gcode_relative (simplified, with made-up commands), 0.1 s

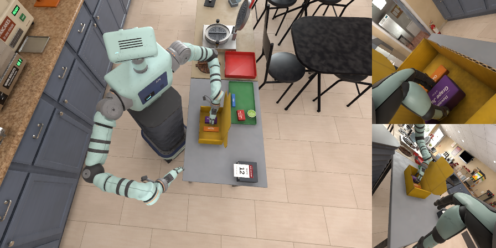R 473 -224 239, 2 18 -98, 9 98 18, 81, tips 13 -10 103, 18 89 104, 3 90 105. L 352 221 36, 0 0 -100, -64 77 0, 43, tips 13 -12 105, 18 -67 106, 3 -68 106. Base. Camera 600 -229 1171, -29 25 -93, 70 71 -3

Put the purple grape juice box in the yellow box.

T2 G91 G1 X0.0 Y0.0 Z0.0 A0.0 B0.0 C0.0 S27.7
